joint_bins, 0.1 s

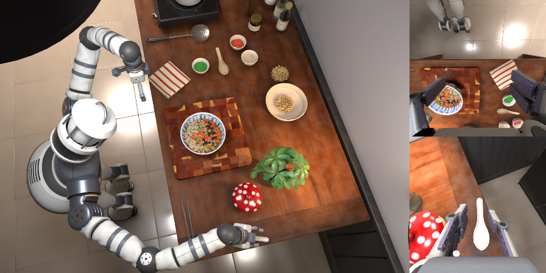R joints 132 48 77 60 -96 -63 37, 659 -424 113, 56 -13 -82, -35 -93 -10, 43. L joints 170 48 81 98 131 114 -124, 334 231 291, 0 0 -100, 0 100 0, 120. Torso joints 349. Camera 423 -422 1382, 10 33 -94, 98 -22 2

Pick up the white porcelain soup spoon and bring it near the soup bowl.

127 124 126 122 127 129 123 92 128 128 128 128 128 128 128 255 128
